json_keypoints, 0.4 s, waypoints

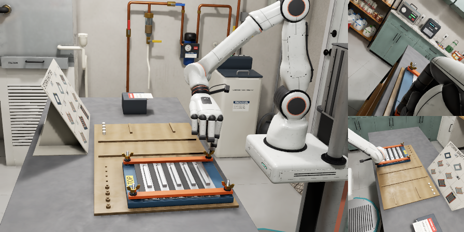R 407 134 75, 0 25 -97, 0 97 25, 0, tips 30 63 114, 25 65 176, 9 62 106, -14 57 94, -31 55 85. Base. Camera 795 1361 645, -19 -92 -34, -98 18 5
{"arm": {"points": [406.0, 104.5, 191.0, 406.6, 124.2, 72.3, 406.6, 143.6, 77.2], "thumb": [30.3, 62.6, 114.2], "index": [25.2, 65.3, 175.8], "middle": [8.7, 62.0, 105.6], "ring": [-14.2, 57.2, 94.2], "little": [-31.4, 54.7, 85.1]}, "base": [0.0, 0.0, 0.000]}

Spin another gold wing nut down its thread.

{"arm": {"points": [410.7, 135.4, 190.9, 410.8, 154.9, 72.1, 410.7, 174.3, 77.0], "thumb": [30.2, 62.7, 114.3], "index": [25.3, 65.2, 176.0], "middle": [8.7, 62.0, 105.5], "ring": [-14.2, 57.2, 94.1], "little": [-31.3, 54.7, 85.0]}, "base": [-0.1, 0.0, 0.000]}
